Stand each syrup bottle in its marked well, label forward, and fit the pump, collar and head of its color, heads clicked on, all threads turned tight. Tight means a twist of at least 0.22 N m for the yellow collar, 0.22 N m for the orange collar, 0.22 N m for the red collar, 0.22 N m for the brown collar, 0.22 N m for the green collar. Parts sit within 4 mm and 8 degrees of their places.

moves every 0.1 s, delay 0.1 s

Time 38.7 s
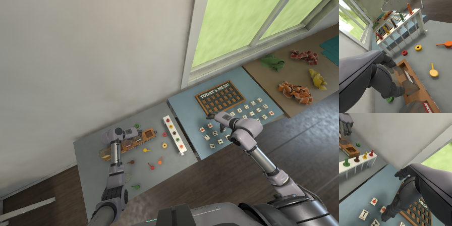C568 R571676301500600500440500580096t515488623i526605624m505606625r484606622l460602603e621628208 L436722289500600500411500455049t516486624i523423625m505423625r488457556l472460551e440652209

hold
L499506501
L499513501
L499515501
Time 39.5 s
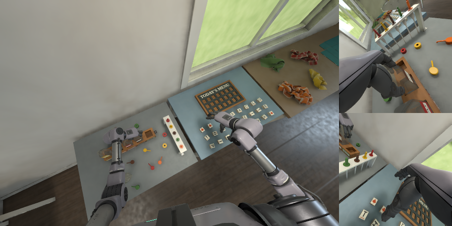C568 R571676301500600500440500580096t515488623i526605624m505606625r484606622l460602603e621628209 L436727289500600500411500455048t516486624i523423625m505423625r488457556l472460551e440652211

hold
L499501500t501480497i499510499m500510498
Lt500493499i500503499m500504499
L500501500500499501500t500501500i500499500m500499500
hold
L500500500500500500500t500501500
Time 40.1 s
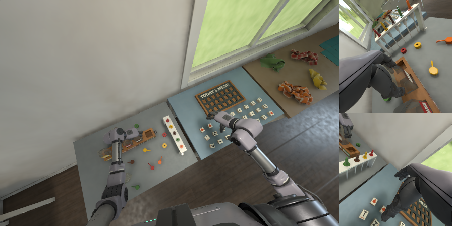C568 R571676301500600500440500580096t515488623i526605624m505606625r484606622l460602603e621628209 L436727289499600500411500455052t516488624i523421625m505421625r488457556l472460551e440652211

Li500499500m500499500
L499497500t500502500i500497500m500497500
L500492500t500506500i501493500m500493500r500501503l500501502
L500485500t500508500i501491500m500491500r500502506l500501504
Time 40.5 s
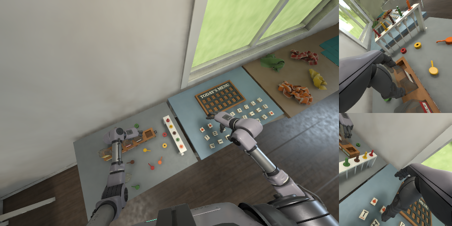C568 R571676301500600500440500580096t515488623i526605624m505606625r484606622l460602603e621628209 L435726289500600500411500455058t516490624i524418625m505418626r488458556l472460551e440652210

L500467500t499509500i501490500m500490500r500503507l500501504
L500452499500501500500t499508500i501492500m500491500r500501506l500501505
L498446494500504500500r500500504l500501504
L496454485499508500500t500502500l500501504
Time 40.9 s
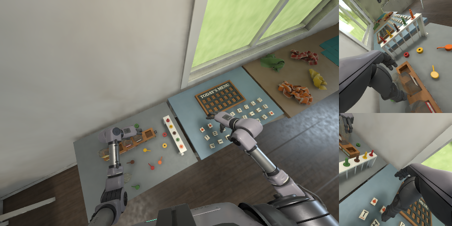C568 R571676301500600500440500580096t515488623i526605624m505606625r484606622l460602603e621628209 L435709288500600501410500457079t515501624i525407626m505406626r489460564l473462557e439653206

L491468465499514500500r500500502
L488484446499519499500
L484495433499523499500
L483499432499524499500
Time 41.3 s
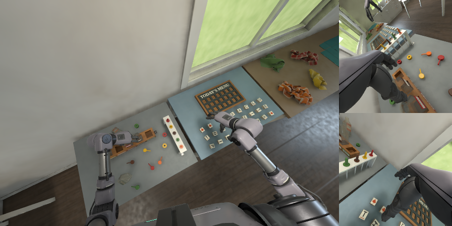C568 R571676301500600500440500580096t515488623i526605624m505606625r484606622l460602603e621628209 L431700269499600500402499480080t515501624i525406626m505405626r489460566l473462559e428651191

L484501432500524500500
L484502431500524500500
L483503430499524499500
L483504432499523499500
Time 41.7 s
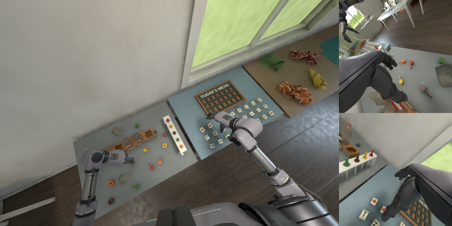C568 R571676301500600500440500580096t515488623i526605624m505606625r484606622l460602603e621628209 L424701241499600501401499513080t515501624i525406626m505405626r489460566l473462559e414641170

L484510434499523500500
L486517439499522500500
L491519459499517500500
L495516480499510500500
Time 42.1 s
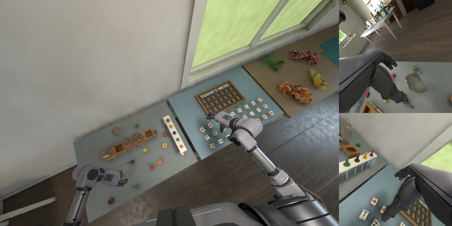C569 R571676301500600500440500580096t515488623i526605624m505606625r484606622l460602603e621628209 L419706218500600500409499542080t515501624i525406626m505405626r489460566l473462559e408631157

L499510494500505500500
hold
hold
hold
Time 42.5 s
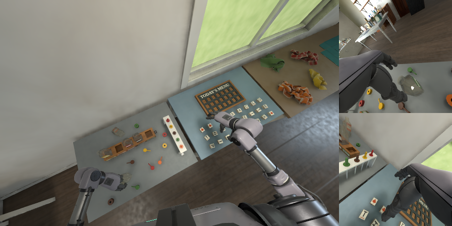C568 R571676301500600500440500580096t515488623i526605624m505606625r484606622l460602603e621628209 L418709216500600501411500546080t515501624i525406626m505405626r489460566l473462559e410633157

L500509501500499500500t500498500i500501500m500501500
L500519501t500495500i500504500m500505500
L501527501499499500500t500495500i500504500
L500530500499499500500t500495500i500504500m500505500
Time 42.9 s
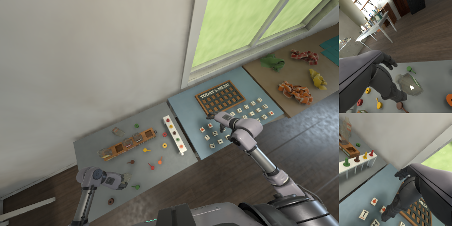C568 R571676301500600500440500580096t515488623i526605624m505606625r484606622l460602603e621628209 L418715216500600500411500545073t515497624i524409626m505409626r489460566l473462559e416637159

L500532500500499500500t500495500i500505500m500505500
L500531500t500495500m500505500
L500526500t500495500i500505500m500505500
L500519500t500496500i500505500m500505500
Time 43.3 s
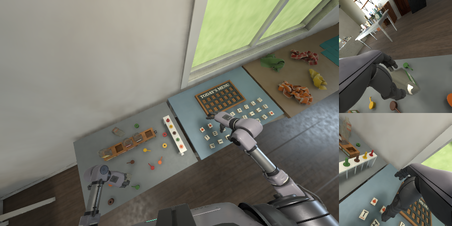C568 R571676301500600500440500580096t515488623i526605624m505606625r484606622l460602603e621628208 L418728216500600500410500544062t515491624i524415625m505415626r489460566l473462559e423643165

L500510500t500496500i500505500m500505500
L500503500t500496500i500505500m500505500
Lt500496500i500505500m500505500
Lt500496500i500505500m500502500
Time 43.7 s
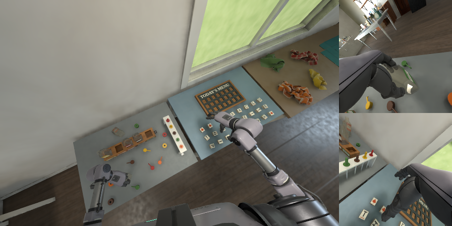C568 R571676301500600500440500580096t515488623i526605624m505606625r484606622l460602603e621628209 L418730216500600500410500544052t515487624i523420626m505421626r489460566l473462559e424644166

Li500502500m500502499
Lt501486498i500506499m500507498r500500498l500500498
Lt501476496i499510498m500511497r500500497
Lt502474495i499512498m500512497r500500497l500500497
L500495500t502473495i499514498m500514497r500500497
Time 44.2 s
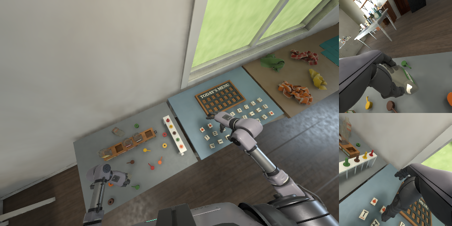C568 R571676301500600500440500580096t515488623i526605624m505606625r484606622l460602603e621628209 L418730216500600500410500544049t515485624i523422625m505422625r489460564l473462557e424644166

L502488502500499500500r500500497l500500498
L512479507499495500500r500500497l500500498
L525472515499491500500t503473494m500514496r500500497l500500498
L542475524498487499500
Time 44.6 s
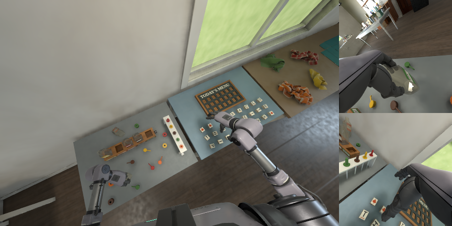C568 R571676301500600500440500580096t515488623i526605624m505606625r484606622l460602603e621628209 L423723219500600499408500538049t515485624i523422625m505422625r489460560l473462555e424643163

L553482530498485498500r500499497l500499498
L560488535498484498500
L558491537498484499500
L553492542498484499500r500499499l500499498
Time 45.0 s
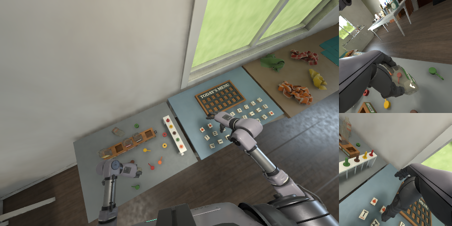C568 R571676301500600500440500580096t515488623i526605624m505606625r484606622l460602603e621628208 L446717232502600496402503517049t515485624i523422625m505422625r488459557l473461553e445649169

L546491548499484498500
L536491557499483498500
L522491561499484498500
L508491565499484498500
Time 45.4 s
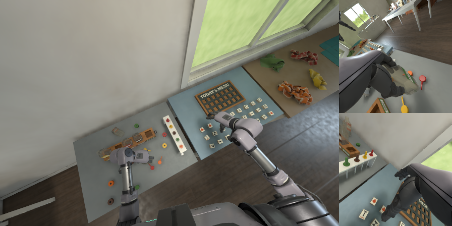C568 R571676301500600500440500580096t515488623i526605624m505606625r484606622l460602603e621628208 L461714254505600495400505494049t515485624i523422625m505422625r488458556l472460551e461653186

L497491567499484498500
L489492567499484498500
L484494566499484499500
L482500565500483499500
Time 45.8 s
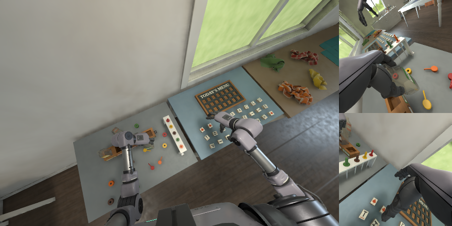C568 R571676301500600500440500580096t515488623i526605624m505606625r484606622l460602603e621628208 L458711282509599494404507472049t515485624i523422625m505422625r488458556l472460551e455653206

L482507560500484498500
L487512541500488498500
L493513520501493500500
L498510504
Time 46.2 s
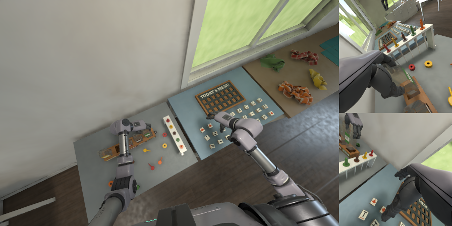C568 R571676301500600500440500580096t515488623i526605624m505606625r484606622l460602603e621628208 L453715300512599495411509455049t515485624i523422625m505422625r488458556l472460551e449651220

hold
hold
hold
L500503500499500500500
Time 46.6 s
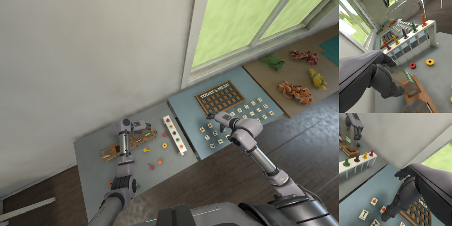C568 R571676301500600500440500580096t515488623i526605624m505606625r484606622l460602603e621628209 L453716300512599496411509455049t515485624i523422625m505422625r488458556l472460551e449651220

L500505501498501500500
L500505501
L499504501
L495503501
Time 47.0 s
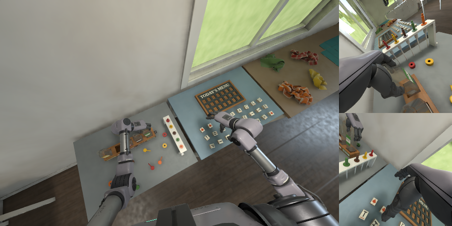C568 R571676301500600500440500580096t515488623i526605624m505606625r484606622l460602603e621628209 L453718300512599494411508456049t515485624i523422625m505422625r488458556l472460551e449650222

L492501503500500501500
L494499502501500502500
L500500500501500503500
L505502497501500505500
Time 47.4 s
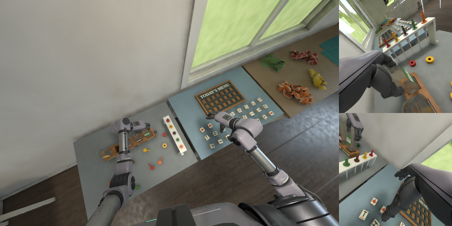C568 R571676301500600500440500580096t515488623i526605624m505606625r484606622l460602603e621628208 L452719300510599495411507456049t515485624i523422625m505422625r488458556l472460551e448650222

L507503497502500507500
L509505497502500508500
L508507496502500507500
L504505498
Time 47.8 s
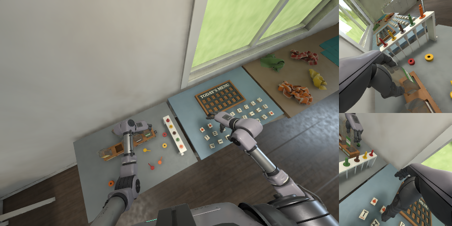C568 R571676301500600500440500580096t515488623i526605624m505606625r484606622l460602603e621628209 L455721299501600498410500456049t515485624i523422625m505422625r488458556l472460551e455651219

L501502499
hold
hold
L501507500
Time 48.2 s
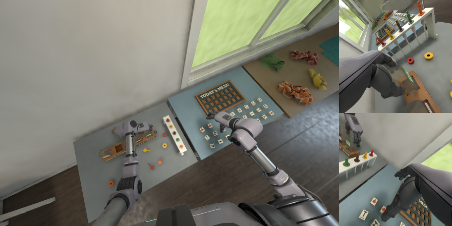C568 R571676301500600500440500580096t515488623i526605624m505606625r484606622l460602603e621628209 L455722299500600499410499456049t515485624i523422625m505422625r488458556l472460551e455651219

L501513500499500501500
L501514499
L500510500
L499506500
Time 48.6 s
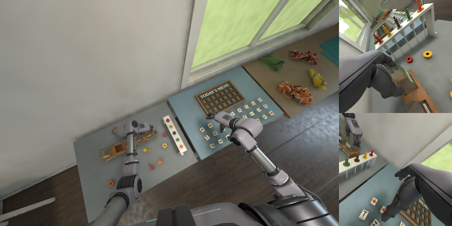C568 R571676301500600500440500580096t515488623i526605624m505606625r484606622l460602603e621628209 L455727299499600498410498456049t515485624i523422625m505422625r488458556l472460551e455651221

hold
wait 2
L500501500t501486498i500507499m500507499
L500501500500499500500t499500500i500501500m500501500
Lt500501500i500499500m500499500
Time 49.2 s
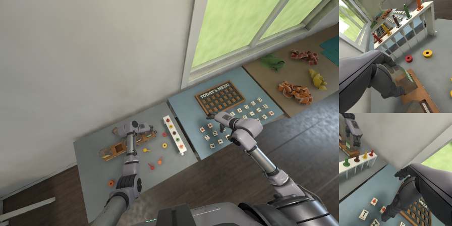C568 R571676301500600500440500580096t515488623i526605624m505606625r484606622l460602603e621628208 L455727299499600498411498455050t515487624i523422625m505422625r488458556l472460551e455651221

L500500500500500500500i500499500
L500499500500501500500t500499500i500499500m500499500
L500498500t500501500i500499500m500499500
L500493500t500504500i500495500m500495500
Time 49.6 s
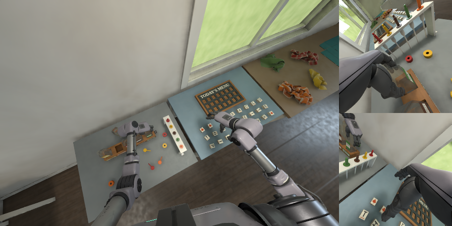C568 R571676301500600500440500580096t515488623i526605624m505606625r484606622l460602603e621628209 L455727299499600498410499456053t515488625i523420625m505420625r488458556l472460551e455651221

L500486500t500508500i501492500m500492500r500501504l500501504
L500471500t500509500i501490500m500490500r500502506
L500456500t500509500i501490500m500490500r500502506l500501505
L498451500500496500500r500501505l500501504
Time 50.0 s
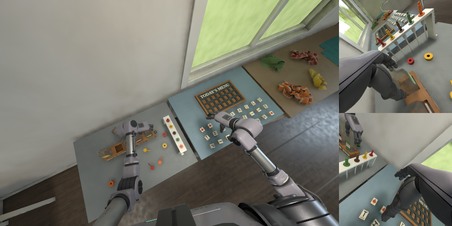C568 R571676301500600500440500580096t515488623i526605624m505606625r484606622l460602603e621628209 L455716299499600498410499456074t515497625i525409626m505409625r489460562l473461555e457651218

L494455500500490500500r500500504l500501504
L481467500499479500500
L468479501499470500500
L459490501500464500500
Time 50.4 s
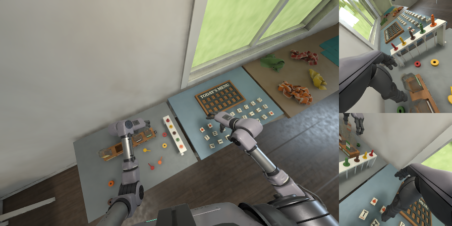C568 R571676301500600500440500580096t515488623i526605624m505606625r484606622l460602603e621628209 L448701299499600498425498434080t515501625i525406625m505406625r489460566l473462559e456653212

L457495501501463500500
L456499501501463500500
L456500502501463500500
L455501502501462500500
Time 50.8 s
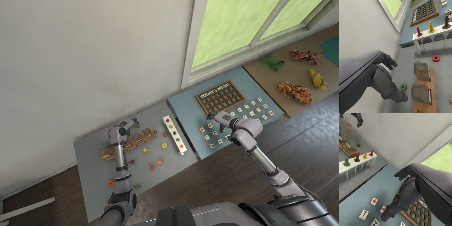C568 R571676301500600500440500580096t515488623i526605624m505606625r484606622l460602603e621628209 L430700300501600498468499405080t515501625i525406625m505406625r489460566l473462559e448654203

L456502501501463501500
L456502501500463501500
L457503501500463501500
L456504502500462501500
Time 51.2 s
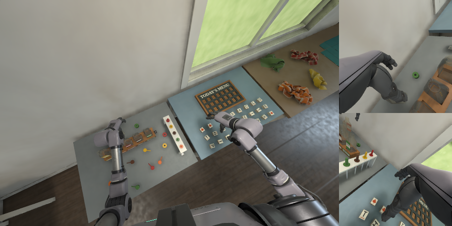C568 R571676301500600500440500580096t515488623i526605624m505606625r484606622l460602603e621628209 L412701300502600499520499402080t515501625i525406625m505406625r489460566l473462559e444654201

L458506502500463501500
L459511502500463502500
L462516501500465502500
L475517501500473501500
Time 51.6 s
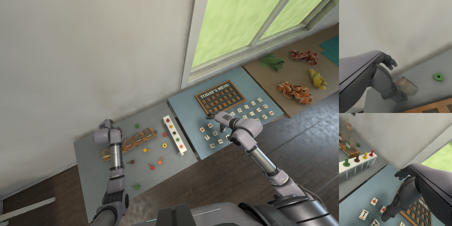C568 R571676301500600500440500580096t515488623i526605624m505606625r484606622l460602603e621628208 L396705301501600500566499425080t515501625i525406625m505406625r489460566l473462559e441653206

L486515501500481501500
L496510501499491501500
hold
hold
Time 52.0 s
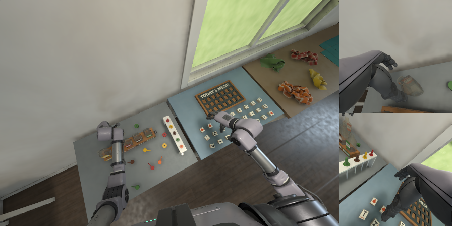C568 R571676301500600500440500580096t515488623i526605624m505606625r484606622l460602603e621628208 L392709301500600500578500437080t515501625i525406625m505406625r489460566l473462559e441652210

hold
L500509499t500499500i500501500m500502500
L500519499t500496500i500505500m500505500
L500527499
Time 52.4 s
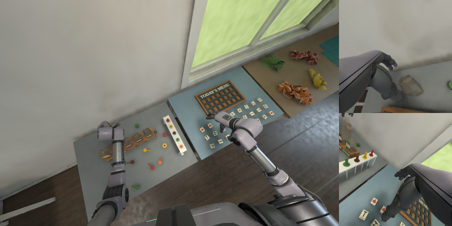C568 R571676301500600500440500580096t515488623i526605624m505606625r484606622l460602603e621628209 L392713301500600500578500437077t515499625i525407625m505408625r489460566l473462559e441652211

L500530500t500496500i500505500m500505500
L500532500t500496500i500505500m500505500
L500531500t500496500i500505500m500505500
L500525500501500500500t500496500i500505500m500505500
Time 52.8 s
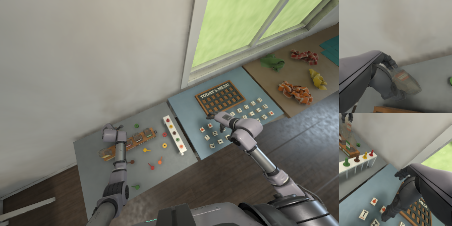C568 R571676301500600500440500580096t515488623i526605624m505606625r484606622l460602603e621628208 L392725301500600499578499437065t515494625i524414625m505415625r489460566l473462559e441652214

L500518500t500496500i500505500m500505500
L500510500t500496500i500505500m500505500
Lt500496500i500505500m500505500
Lt500496500i500505500m500505500
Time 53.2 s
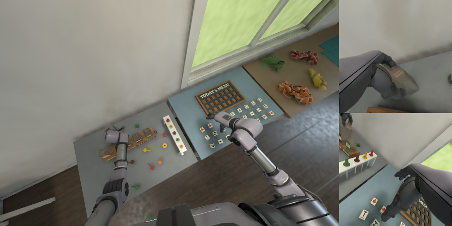C568 R571676301500600500440500580096t515488623i526605624m505606625r484606622l460602603e621628209 L392730301500600500578500437055t515490625i523420625m505420626r489460566l473462559e441651216

Lt500496500i500505500m500501500
Lt500501500i500502500
Lt500491499i500504499m500505498r500500499
Lt501480497i499509498m500510497r500500497l500500498
L500499500t501473495i499512498m500513497
